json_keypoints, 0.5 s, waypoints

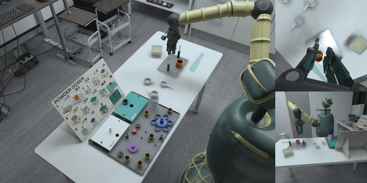R 672 -388 183, 0 0 -100, 68 -73 0, 24. Base. Camera 160 798 1185, 37 -55 -75, -84 -55 -1
{"arm": {"points": [672.0, -387.9, 303.4, 657.1, -372.1, 183.4, 686.9, -404.3, 183.4]}, "base": [0.0, 0.0, 0.000]}

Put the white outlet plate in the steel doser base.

{"arm": {"points": [678.8, -191.4, 285.7, 667.7, -172.0, 165.7, 690.2, -209.8, 165.6]}, "base": [-0.2, 0.0, 0.000]}
